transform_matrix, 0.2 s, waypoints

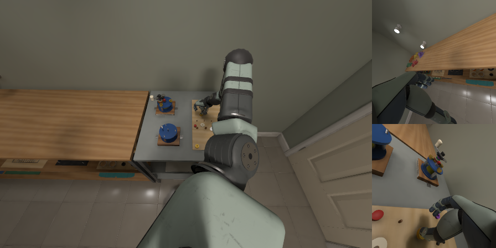R 357 -574 73, 1 -1 -100, 99 -16 1, 36, tips 13 15 105, 20 63 105, 5 63 105, -8 34 55. L 511 276 422, 0 0 -100, -100 0 0, 81, tips 13 10 103, 18 -89 104, 3 -89 105, -11 -90 102. Base. Head -54 55. Camera 96 -60 734, 33 -46 -82, -81 -59 0
right matrix: 0.161 0.987 0.007 0.357 0.987 -0.161 -0.007 -0.574 -0.006 0.008 -1.000 0.073; gripper: 0.036; thumb: 0.013 0.015 0.105; index: 0.020 0.063 0.105; middle: 0.005 0.063 0.105; ring: -0.008 0.034 0.055
left matrix: 0.000 -1.000 -0.002 0.511 -1.000 0.000 0.000 0.276 0.000 0.002 -1.000 0.422; gripper: 0.081; thumb: 0.013 0.010 0.103; index: 0.018 -0.089 0.104; middle: 0.003 -0.089 0.105; ring: -0.011 -0.090 0.102
base: 0.000 0.000 0.000
head: -0.945 0.961

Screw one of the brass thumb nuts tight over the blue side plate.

right matrix: 0.062 0.998 0.004 0.349 0.998 -0.062 0.001 -0.598 0.001 0.004 -1.000 0.053; middle: 0.005 0.064 0.105
left matrix: 0.000 -1.000 -0.002 0.511 -1.000 0.000 0.001 0.276 -0.001 0.002 -1.000 0.422
